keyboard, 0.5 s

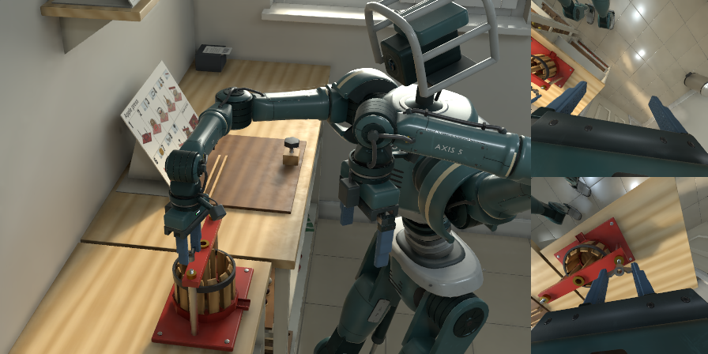R -150 912 1182, 1 100 -3, -41 -2 -91, 41. L 168 679 923, 0 100 0, 36 0 -93, 110. Base. Camera 1158, 1 52 85, 100 -1 0

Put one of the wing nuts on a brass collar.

R> f12 x10
